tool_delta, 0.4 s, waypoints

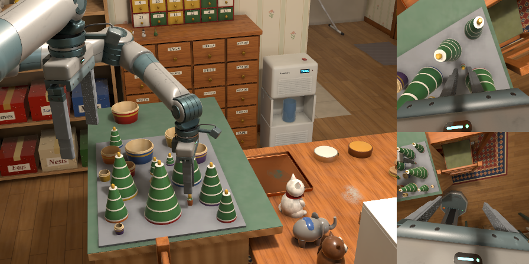R -240 468 885, 0 100 0, -14 0 -99, 128. L -51 872 1302, -1 100 0, -14 0 -99, 30. Base. Camera 947, -1 47 88, 100 3 0

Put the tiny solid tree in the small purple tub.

R500500500 L501500527500501500500 B500500500
